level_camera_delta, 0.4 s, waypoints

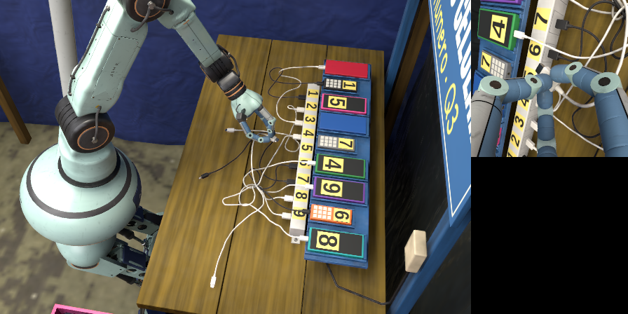R 83 1104 951, 59 71 -39, -61 70 36, 6, tips 0 -5 141, 14 2 144, -13 2 144. Base. Camera 1232, -1 78 62, 100 1 0

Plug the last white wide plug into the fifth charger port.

R536560533500465500494t500501499i483498491m517498491 B500500500
